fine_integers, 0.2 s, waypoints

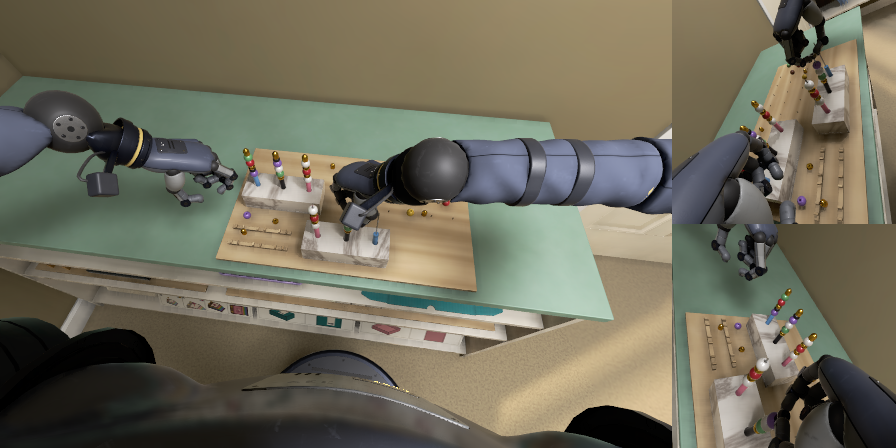R 403 26 153, -5 5 -100, 70 72 0, 2, tips 18 34 106, 18 57 108, 7 45 63, -10 43 55, -22 42 51. L 397 280 161, -5 -4 -100, -59 81 0, 13, tips 18 -27 106, 17 -67 108, 6 -43 74, -10 -40 66, -22 -39 60. Base. Head 8 60. Camera 116 10 608, 50 7 -86, 14 -99 0
40349,2572,15326,-11562,-28538,-375,192,1803,3408,10592,1838,5713,10817,671,4485,6302,-999,4258,5542,-2187,4181,5050,39749,27960,16070,9470,-29314,346,1284,1756,-2732,10603,1720,-6708,10778,644,-4324,7396,-970,-4000,6574,-2173,-3917,5960,0,0,0,1429,10439

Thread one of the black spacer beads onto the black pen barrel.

40335,2783,14713,-11566,-28538,-388,0,1816,3864,10370,1960,5040,10467,672,4442,6304,-1013,4282,5521,-2146,4181,5042,39745,27943,16076,9469,-29315,344,1277,1752,-2739,10597,1706,-6702,10770,644,-4329,7411,-970,-4000,6586,-2159,-3919,5967,-2,-3,-5,1427,10438
